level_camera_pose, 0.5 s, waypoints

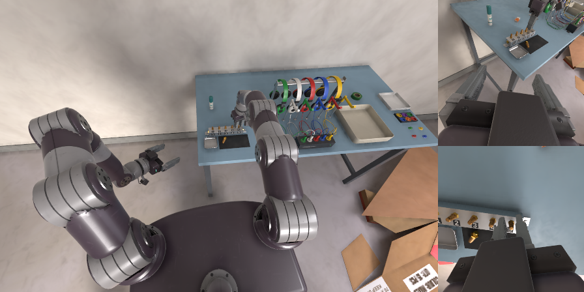R 113 788 649, -4 100 8, 91 0 41, 21. L -226 689 397, 58 45 68, 75 3 -66, 94. Camera 837, 0 84 54, 100 0 0
R528697412496600508591500541021 L444672349558545568575503434094

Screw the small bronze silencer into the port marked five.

R528698412497600509593499538000
